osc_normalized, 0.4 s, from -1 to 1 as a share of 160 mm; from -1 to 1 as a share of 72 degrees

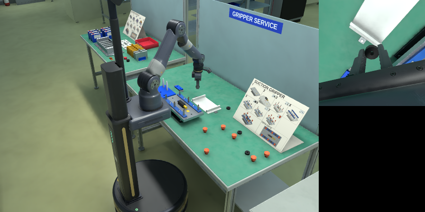R 504 111 123, -1 0 -100, -58 -81 0, 28. Base. Camera -558 -1410 1140, 37 76 -54, 88 -46 -5

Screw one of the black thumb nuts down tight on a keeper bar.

[-0.011, -0.010, 0.007, 0.000, 0.000, 0.000, 1.00, -0.385, -0.408, 0.001]
